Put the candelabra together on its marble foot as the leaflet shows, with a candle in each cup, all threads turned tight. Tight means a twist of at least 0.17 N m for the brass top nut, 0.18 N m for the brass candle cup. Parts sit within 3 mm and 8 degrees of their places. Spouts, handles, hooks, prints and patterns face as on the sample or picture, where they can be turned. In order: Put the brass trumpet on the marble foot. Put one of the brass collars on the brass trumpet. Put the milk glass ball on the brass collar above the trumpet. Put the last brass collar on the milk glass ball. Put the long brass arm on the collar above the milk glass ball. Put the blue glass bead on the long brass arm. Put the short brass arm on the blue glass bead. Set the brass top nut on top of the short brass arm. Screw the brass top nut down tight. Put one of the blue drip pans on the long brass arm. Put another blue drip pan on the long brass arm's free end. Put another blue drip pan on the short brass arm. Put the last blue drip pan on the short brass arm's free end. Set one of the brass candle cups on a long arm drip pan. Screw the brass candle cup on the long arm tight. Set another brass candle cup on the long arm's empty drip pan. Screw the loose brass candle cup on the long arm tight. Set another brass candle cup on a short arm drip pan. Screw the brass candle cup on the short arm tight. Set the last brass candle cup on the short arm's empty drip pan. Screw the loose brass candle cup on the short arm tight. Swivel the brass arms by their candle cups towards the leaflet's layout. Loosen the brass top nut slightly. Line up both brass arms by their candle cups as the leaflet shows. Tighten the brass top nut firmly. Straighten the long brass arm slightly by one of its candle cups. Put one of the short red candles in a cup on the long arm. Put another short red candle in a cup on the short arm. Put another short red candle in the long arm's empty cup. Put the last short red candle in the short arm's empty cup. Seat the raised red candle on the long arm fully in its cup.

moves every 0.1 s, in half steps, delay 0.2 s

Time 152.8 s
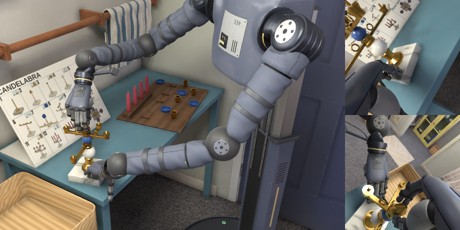C529 R432664523500600501498501400024t515527624i524566625m507567626r490540563l478539557e479622609 L448709498482598509553517417096t515512623i521394624m504394626r487393622l472396602e540639462

R498500498500392498500r500500502l501500502
R500500498500392500500r500500502
R500498500500402500500
R500498502502418500500
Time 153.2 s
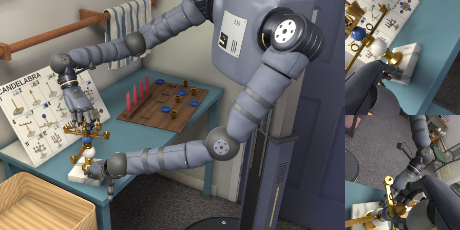C529 R432664523500600500572500430024t515527624i524567625m507567626r490540565l479539559e468616593 L448709498482598509552517417096t515512623i521394624m504394625r487393622l472396602e540639462

R500500502502444500500
R500500500502474500500
Lm500503501
hold
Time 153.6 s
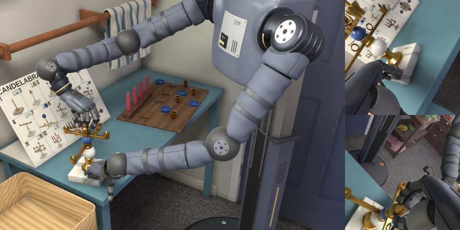C529 R432664523500600500597500476024t515527624i524567625m507567626r490540566l479539559e463609578 L448709498482598509552517417096t515512623i521394624m504393625r487393622l472396602e540639462

R500502502500500500500
hold
hold
R498500500t500505500i500496500m500494500
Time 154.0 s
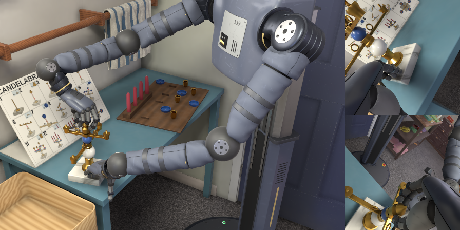C529 R432664523500600500597500477024t515527624i524567625m507567626r490540566l479539559e463608577 L448709498482598509552517416096t515512623i521394624m504394625r487393622l472396602e540639462

R498500500500498500500
R498500500500496500500i500496500m500494499
Rt500499500i500496500m500499499 Lm501503501
Ri500496500
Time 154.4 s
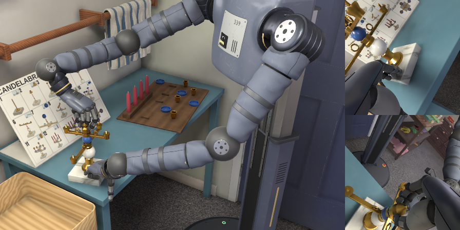C529 R432664523500600500598500478018t515530624i524564625m507562626r490540566l479539559e463608576 L448709498482598509552517416096t515512623i521394624m504394625r487393622l472396602e540639462

R500502500500506500500i500495500 Lm501503502
R500502500500528500500t500501500i500499500
R498502502500556500500t500507498i499498499m499497499r500500499l500500499
R498502502500580500500t501508498r500500497l500500498
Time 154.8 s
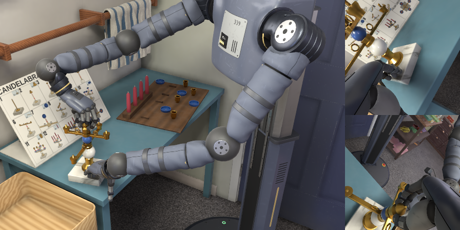C529 R432664523500600500597500475016t515529624i524559626m507562625r490540566l479539559e463609576 L448709498482598509552517417096t515512623i521394624m504394626r487393622l472396602e540639462

R498502500500598500500i499497499m500496499l500500497 Lm500503500
R498500500500606500500t501507499i500496499r500500497
R500500500500606500500t501508498i499495498m500495498r500500497l501501497e545530594
R500502500498604500500t501510498r500500497
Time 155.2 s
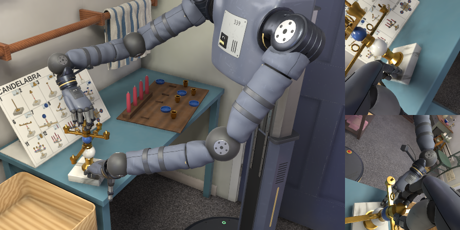C529 R431664523500600501562501421014t515532624i523560625m506561625r490540563l479539557e468615591 L448709498482598509552517417096t515512623i521394624m504394626r487393622l472396602e540639462

R500502500498604500500t502511497i499495498m499494497r500500497l500501498
R500502500500602500500t502512496m500493497r500501497l500500498e555540536
R500502500500602500500t502513496i499494498l500500498
R500502498500604500500r500501498l500501498e549548492
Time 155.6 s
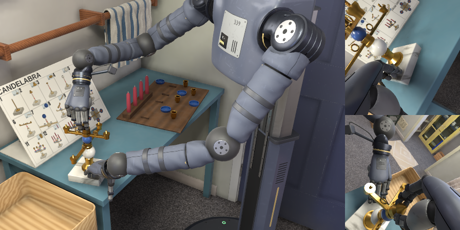C529 R431664523500600500497500400013t514532624i523559625m506561625r490540560l479540554e478621609 L448709498482598509552517416096t515512623i521394624m504394625r487393622l472396602e540639462

R500502498502606500500 Lm501502501
R498502498502608500500m499492497r499501498l500501499
R498502498500608500500
R498500498500608500500
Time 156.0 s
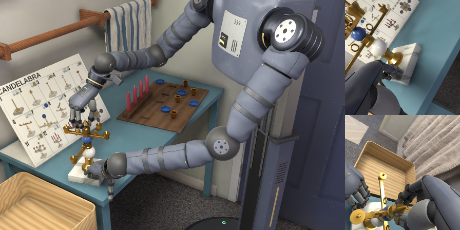C529 R431664523500600500420500439012t514532624i524559625m506561625r491541557l478541552e489632608 L448709498482598509552517417096t515512623i521394624m504394625r487393622l472396602e540639462

R498500498502606498500t503513497m500493497r500502499
R498500498502594498500
R498500498502576498500e494500425
R498500498502546498500
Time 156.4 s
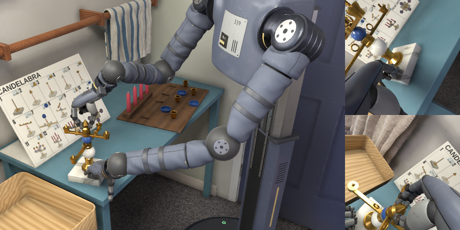C529 R431664523500600499401500515012t514532624i523558625m506560625r490543556l478541551e495641589 L448709498482598509553517417096t515512623i521394624m504393625r487393622l472396602e540639462

Lm501503500
hold
hold
Rt502508498i500497499m500496498
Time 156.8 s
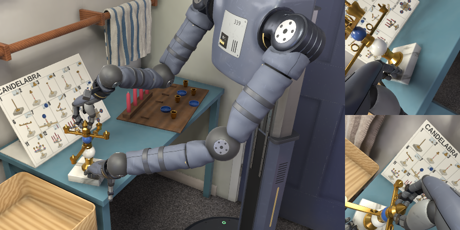C529 R431664523500600499409500542012t514532624i523558625m506560625r490543556l478541551e495641579 L448709498482598509553517417096t515512623i521394624m504393625r487393622l472396602e540639462

R498500498502494500500t500501500i500499500m500499500 Lm501503501
R498500498502470500500t500499500i500501500m500501500
R498502498502444498500t500498500i500503500m500503500
R498502500500420498500t500497500i500504500m500504500
R500502500500402498500t500497500i500505500m500505500e482474601 Li500501500m501504501
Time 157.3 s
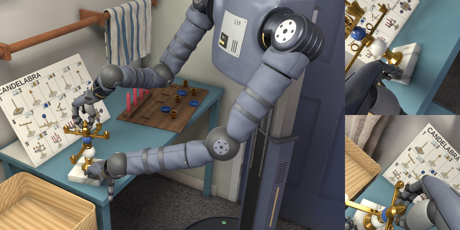C529 R431664523499600500405499533015t513530625i524559625m506561625r490543556l478541551e495641581 L448709498483598509553517417096t515512623i521394624m504393625r487393622l472396602e540639462

R502502500500392500500t500497499m500503500
R500502500500392500500
R500502500500392498500t501500500i500502500m500501500r500499502l500499504
R500500498500392498500r500498506l500499503
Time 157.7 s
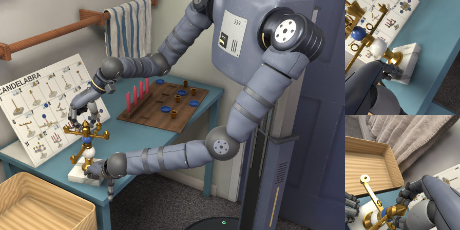C529 R431664523500600500407500464023t513527625i524564625m506566625r490543556l478541551e491636601 L448709498482598509553517417096t515512623i521394624m504394625r487393622l472396602e540639462

R500498498498394500500r500498504l501497504
R500500500498396500500t501501500i500501501r500498506l501498503e443436510 Lm500503501
R498502502498398498500r500499505l501499503e439438487
R496500502500398498500
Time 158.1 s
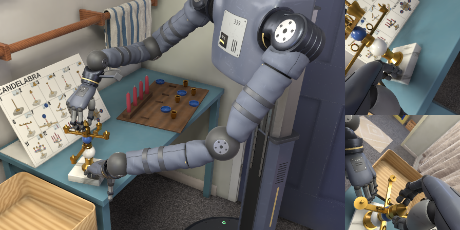C529 R432664523500600501461501408025t514526624i524565625m506566625r490541560l478540555e482624611 L448709498482598509553517417096t515512623i521395624m504394625r487393622l472396602e540639462

R498500498500396498500r500500502l500500502
R500500498500394498500r500500501
R500498498500392500500
R500498500500394500500l500501501
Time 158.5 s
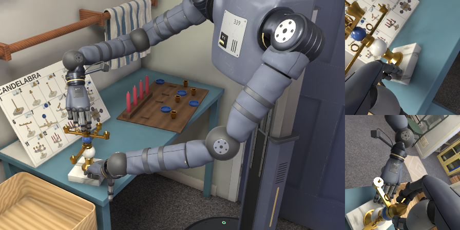C529 R431664523500600501537501407025t515527624i524566626m506567625r490540565l479539558e471615603 L448709498482598509552517417096t515512623i521395624m504394625r487393622l472396602e540639462

R500500500500408500500
R500500500502426500500
R500500502502454500500
hold
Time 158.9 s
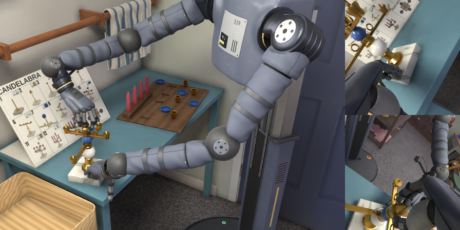C529 R432664523500600499591500459025t515527624i524566626m506567625r490540566l478539559e463609583 L448709498482598509552517416096t515512623i521395624m504394625r487393622l472396602e540639462

hold
hold
R498500500502500500500t500503500i500497500m500498500
R498500498502498500500t500505500i500494500m500495500
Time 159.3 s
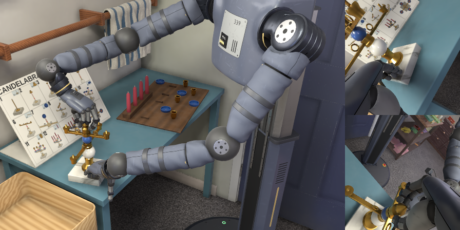C529 R432664523500600500598500478025t515527624i524566626m506567625r490540566l478539560e462607577 L448709498482598509552517416096t515512623i521395624m504394625r487393622l472396602e540639462

R500500498500496500500t500505500i500494500
Rt500505500i500494500m500495500
Rt500499500i500499500m500495500
R498500500500506500500m500495500 Lm501503501
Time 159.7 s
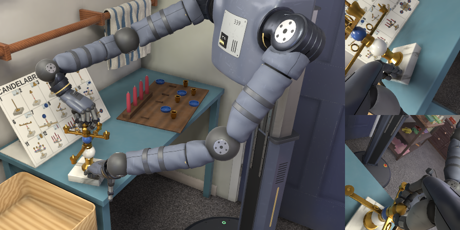C529 R432664523500600500598500479018t515530624i524562626m506563625r490540566l478539560e462606576 L448709498482598509552517417096t515512623i521395624m504394625r487393622l472396602e540639462

R498500500500530500500t500507498i499496498m500498498
R498502502500556500500t501512497i499493498m500496497r500500497l501500497
R498502504500580500500e516524579
R500502502500598500500m500495498r500500497
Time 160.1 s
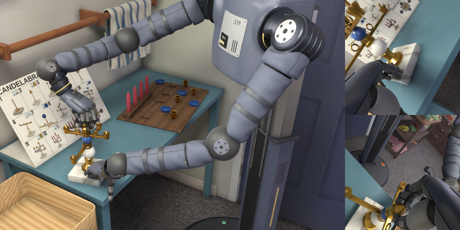C529 R432664523500600500596500471015t515530624i524560626m506559626r490540566l478539560e463608579 L448709498482598509552517417096t515512623i521395624m504393625r487393622l472396602e540639462

R500502502500606500500t503511497i499493498m500494498r500500497l501500498
R500502502498606500500t503513496m500494497l501500498
R500502502498606500500t504514496i498492498m500493497r500500497l500500498
R500502500500604500500r500500497l500500498 Lm500504501
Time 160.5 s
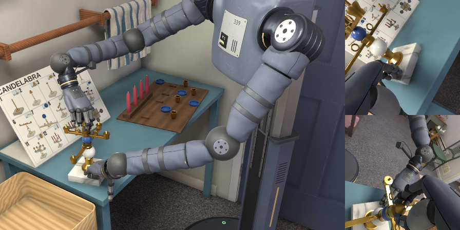C529 R431664523500600501555501416012t514532624i524559625m506560625r490540562l479539556e468614598 L448709498482598509552517417096t515512623i521395624m504394625r487393622l472396602e540639462

R502502498500602500500l500500498e555546536
R502502498500602500500r500501498l500501498e570578501
R502502500500604500500e566574481 Li500499500
R500502498502606500500
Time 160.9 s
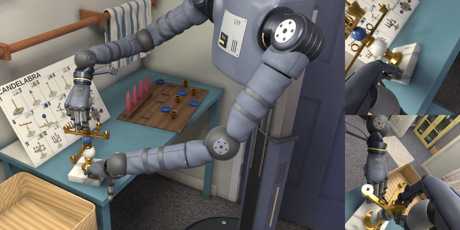C529 R431664523501600500479500402012t514532624i524558626m506560625r490540559l479539554e478620612 L448709498482598509552517417096t515512623i521395624m504394625r487393622l472396602e540639462

R500502498502608500500t504514496r499501499l500501499 Lm501503501
R500502498502608500500 Li500501500
R500502498502608500500 Lm501503501
R500502498502606500500t504515495i499493497r500501499l500501499
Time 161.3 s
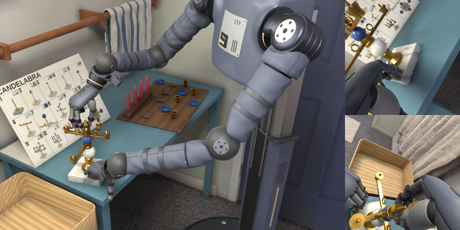C529 R431664523501600499415500447012t514532624i524558626m506560625r490541557l479541552e490634605 L448709498482598509552517417096t515512623i521394624m504394625r487393622l472396602e540639462

R500502496502594500500
R500500496502576500500e498504422 Lm501503501
R498500496502544500500
R498500496502516498500
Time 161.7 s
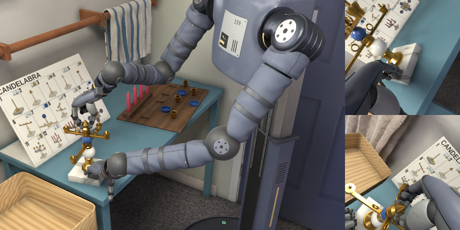C529 R431664524500600499401500514012t514532624i524558626m506560625r490542556l478542551e496642584 L448709498482598509553517417096t515512623i521395624m504394625r487393622l472396602e540639462

Rt506515496r500501499
hold
Rt505513496i498494498m500495498r500501500
R498500496500498500500t502505499i499497499m500498499r500500501
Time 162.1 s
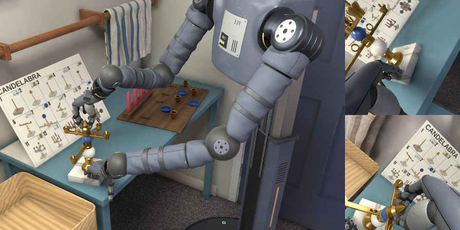C529 R431664524500600500409500541012t514532624i524558625m506560625r490542556l478542551e495641579 L448709498482598509553517417096t515512623i521395624m504394626r487393622l472396602e540639462

R498500496500496500500t499500500i500501500m500501500r500499500 Lm501503500
R498500496500476500500t500498500i500502500m500502500
R498500498500450500500t500497500i500503500m500504500
R498502500500424498500t501496500i500504500m500504500e488486581
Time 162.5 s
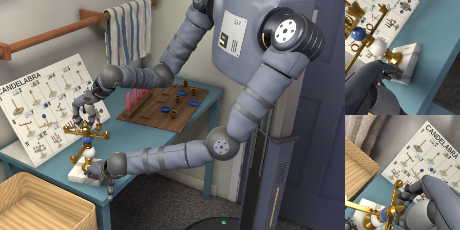C529 R431664523500600500408500540014t514531624i524559625m506560625r490543556l478542551e495641579 L448709498482598509553517417096t515512623i521395624m504394625r487393622l472396602e540639462

R498502500500404498500t501496500i500506500m500504500r500498502l500498503 L502506500498502498500
R500500500500394500500t501498500r500499506l500499503 Li500501501
R502500500500392500500t501500500r500499505l501498506 Lm500503501
R502500498498392500500l501500504 Li500500501
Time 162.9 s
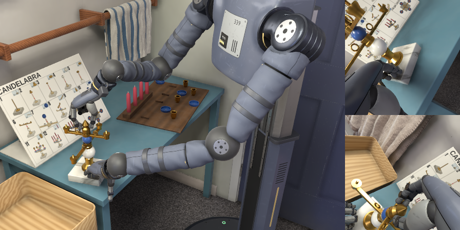C529 R431664523500600500401500487023t514527624i524563625m506565625r490541556l478541551e492638595 L448709498482598509552517416096t515512623i521394624m504393625r487393622l472396602e540639462

R500500498498394498500r500500502l500500503
R498500500498396500500r500500502l500500502
R498500500498396500500r500500502e443436512 Li500499500
R498500500498396498500r500500502e437434491 Lm500503501
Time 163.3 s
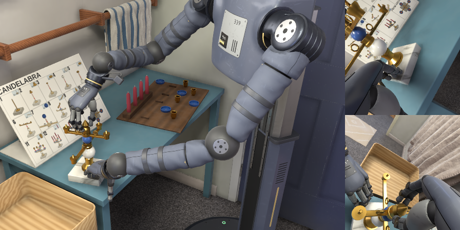C529 R432664523500600501441501419025t515526624i524566625m506566625r490540562l478540557e485628610 L448709498482598509552517416096t515512623i521395625m504394625r487393622l472396602e539639462

R496498502500398498500r500500502l500500501 L504506498i500499499
R498500500500396500500r500500502
R500500498498394500500r500500502l501499501 Li500499500
R500500498500394498500
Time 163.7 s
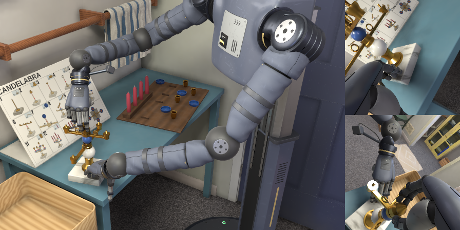C529 R431664523500600501515501401025t515527624i524566625m506566625r490540564l478540559e473616608 L448709498482598509552517416096t515512623i521395624m504394625r487393622l472396602e540639462

R500500500500394500500 Lm501503502
R500498500500404500500
R500498500502422500500 Li500501500
R500500500502448500500 Lm501503501
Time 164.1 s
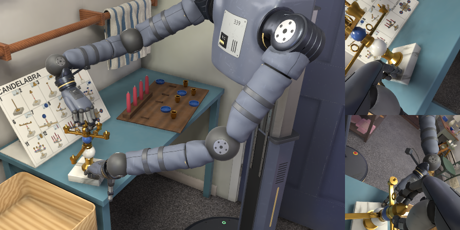C529 R432664523500600500576500435025t515527624i524566625m506566625r490540566l479539560e465611588 L448709498482598509552517416096t515512623i521393624m503394625r487393622l472396602e540639462

R498500502502478500500
Lm501503500
hold
Rt500501500i500499500 Lm501503500
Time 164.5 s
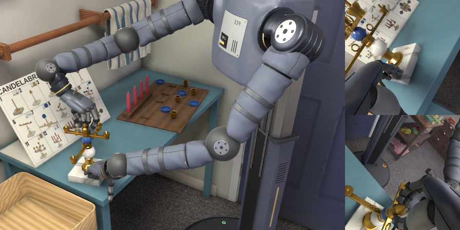C529 R432664523500600500598500480025t515527624i524566625m506566625r490540566l479539560e462606577 L448709497482598509552517416096t515512623i521395624m504393626r487393622l472396602e540639462

R500502498500500500500t500506500i500495500m500495500
R502502498500498500500
Rt500505500i500495500m500495500
R500500500500498500500t500500499i500495500m500495500
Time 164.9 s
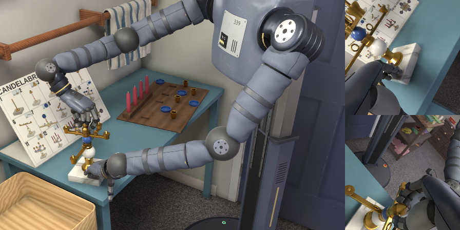C529 R431664523500600500598500479024t515527624i524566625m506566625r490540566l479539560e462606576 L448709498482598509552517416096t515512623i521394624m504393625r487393622l472396602e540639462

Ri500495500m500499500 Lm501504501
R500502500t500503499i500499499m500499499
R500502500500518500500t501509498i499498498m500497498r500500499l500500499
R498500500500544500500t501513497i499496498m500495498r500500497l500500497
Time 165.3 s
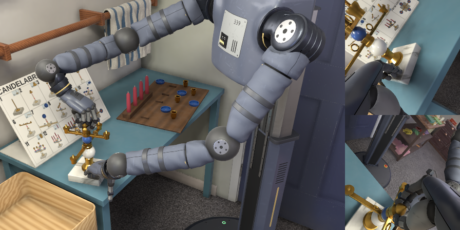C529 R432664523500600500598500481016t515530624i524559626m506561626r490540566l479539560e462606576 L448709498482598509552517416096t515512623i521394624m504393625r487393622l472396602e540639462

R500502502500572500500e512522571
R500502502500594500500r500500497l501500497
R500502502500604500500m500495498r500500497l501501497
R500502500500606500500t503512497i499495499m499493497r500500497
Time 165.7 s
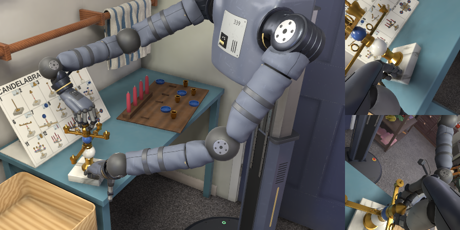C529 R432664523500600501587500451013t514532624i524559625m506561625r490540564l479539557e464609585 L448709498482598509552517416096t515512623i521394624m504393625r487393622l472396602e540639462

R500502500500606500500t503514497r500500497l500500498
R500502500498604502500t504514496i498494498r500500497l500500498
R502502498498602502500m500493497l500500498e550534554
R502502498500600500500r499501498l500501498e565566515
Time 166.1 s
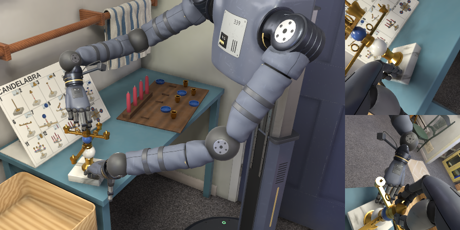C529 R431664523500600501536501407012t514532624i524559625m506561625r490540561l479540554e472616605 L448709498482598509552517416096t515512623i521394624m504394625r487393622l472396602e540639462

R502502498500602500500i499494498e567574489
R500502498500606500500
R500502498502608500500r500501499l500501499
R500502498502608500500
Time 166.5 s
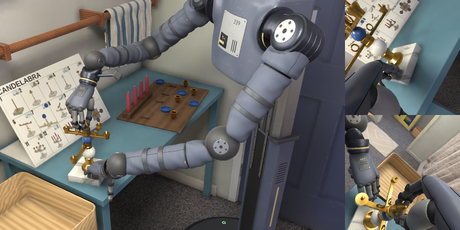C529 R431664523501600500451500413012t514533624i523559625m506561625r490541558l479541552e484627611 L448709498482598509552517416096t515512623i521394624m504394625r487393622l472396602e540639462

R500502498502608500500
R498502498502608500500r500501499
R498502498502600500500
R500502498502584500500
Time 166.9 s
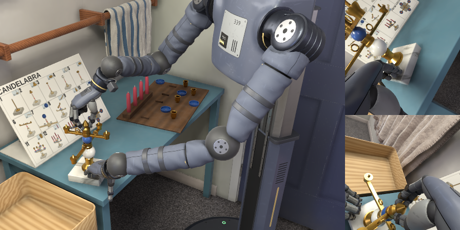C529 R431664523500600499403500476012t514533624i524559625m506560625r490542557l478542551e493638598 L448709498482598509552517416096t515512623i521394624m504394625r487393622l472396602e540639462

R498502498502558500500e495500441 L502506500
R498500498502528498500
hold
hold
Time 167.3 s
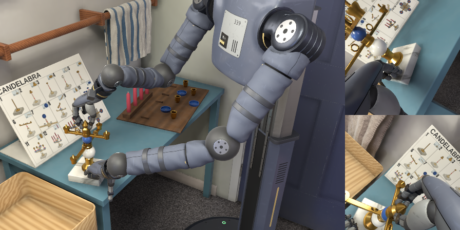C529 R432664523499600499407500537012t514532624i524559625m506560625r490542556l478542551e495642580 L448709498482598509552517416096t515512623i521394624m504394625r487393622l472396602e540639462

R498502498500498500500t503511497i499495499r500501500
R498502498500496500500t501504499i500498499m500498499
Rt500499500i500501500m500501500r500499500
R498502498502492498500t500498500i500502500m500502500r500499500
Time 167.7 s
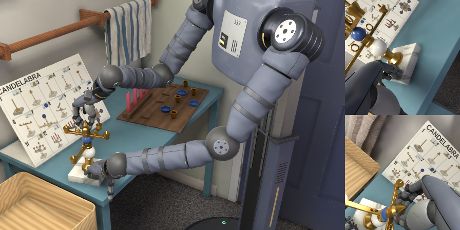C529 R432664523500600499408500540012t514532624i524559625m506560625r490542556l478542551e495641580 L448709498482598509552517416096t515512623i521394624m504394625r487393622l472396602e540639462

R498502498502472500500t500497500i500504500m500504500
R498502500500446500500t501496500i500505500m500505500
R500500500500422498500t501491500i500510500m500509500r500498502l501498502e489484583
R500500500500404500500t501491500r500499506l500498505
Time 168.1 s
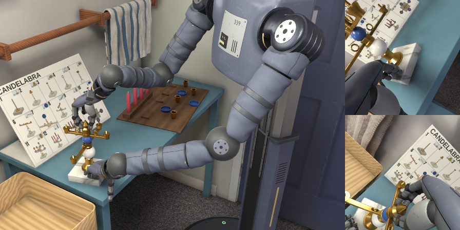C529 R431664523500600500405500530017t514530624i524561625m506562625r490542556l478542551e494641582 L448709498482598509552517416096t515512623i521394624m504394625r487393622l472396602e540639462

R500502500500396500500t501496500r500499506l500499504
R500500500498394500500i500502500l500499503
R500498500498396500500t500501500m501500500r500500502l500500502
R500500500498396498500r500500502
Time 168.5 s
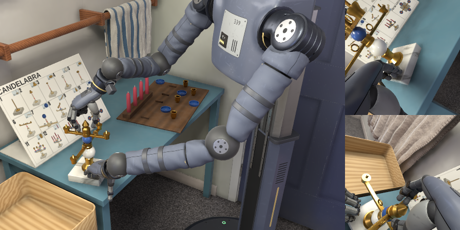C529 R431665523500600501407500463035t515521624i524570625m506571625r490540561l478540555e491636601 L448709498482598509552517416096t515512623i521394624m504394625r487393622l472396602e540639462

R498500500498398498500r500500502l501500502
R496498500498400500500r500500502l501500502 Lm501503501
R498498500498398500500r500500502
R500498500498398500500l500500502
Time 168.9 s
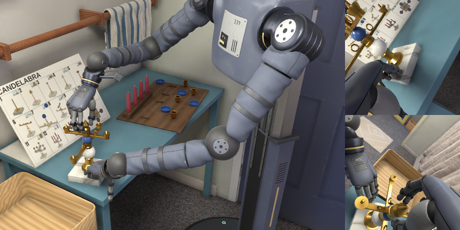C529 R432665523501600501460501408034t515522624i524571625m507571625r490540564l478539557e482624611 L448709498482598509552517416096t515512623i521394624m504394625r487393622l472396602e540639462

R500502498498412500500
R500506498500430500500
R500510500500458500500 Lm500502501
R498516500
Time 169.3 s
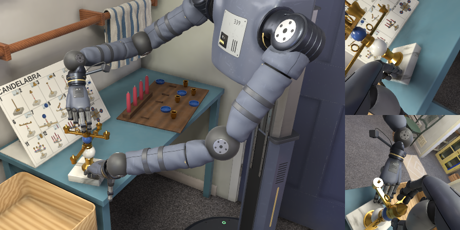C529 R432665523500600500532500405034t515522624i524571625m507571625r490540566l479539559e473618603 L448709498482598509552517416096t515512623i521394624m504394625r487393622l472396602e540639462

R500512500
R500506502
hold
R498500500
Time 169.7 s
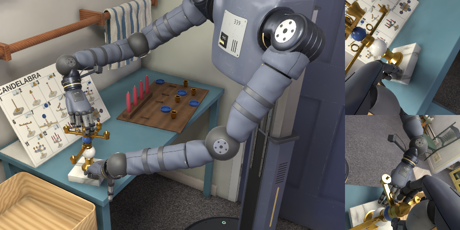C529 R432667523500600500549500413034t515522624i524571625m507571625r490540566l479539560e471618598 L448709498482598509552517416096t515512623i521394624m504394625r487393622l472396602e540639462

hold
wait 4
R498498500t500505500i500496500m500495500
R498498500500498500500 Lm501502500
R498500500500496500500t500505500i500496500m500495500
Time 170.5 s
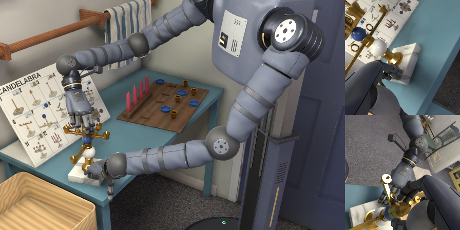C529 R432667523500600500549500413034t515522624i524571625m507571625r490540566l479539560e471618598 L448709498482598509552517416096t515512623i521394624m504394626r487393622l472396602e540639462

R500500500t500504500i500496500m500495500
R500500500t500504500i500496500m500495500
R500500500500502500500t500499500i500495500m500495500
Rt500502500i499500500m500499500
